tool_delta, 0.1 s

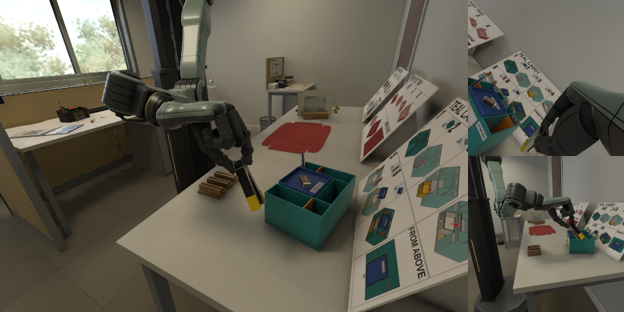R -4 177 365, 47 84 -28, 83 -53 -19, 6, tips 21 39 148, 21 73 150, 8 54 76, -14 52 67. Base. Camera 1154, -3 41 91, 100 7 0

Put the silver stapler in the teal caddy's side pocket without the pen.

R512523503499492473494t502514496i502487496m500500500r500499501 B500500500
